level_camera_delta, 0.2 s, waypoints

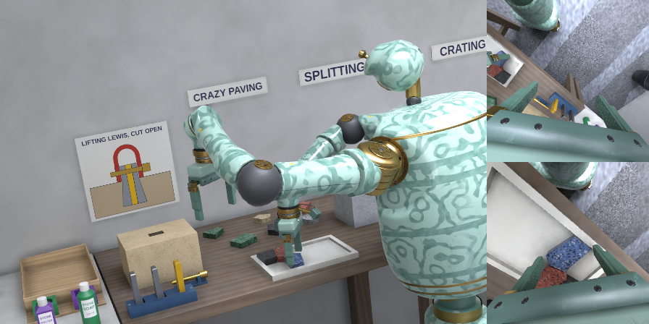R 48 765 1830, 0 100 0, -30 0 -95, 93. L -136 501 1555, 0 100 0, -64 0 -77, 110. Base. Camera 1608, -3 25 97, 99 14 0

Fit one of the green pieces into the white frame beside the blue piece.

R501486499501500500500 L500500500 B500500500
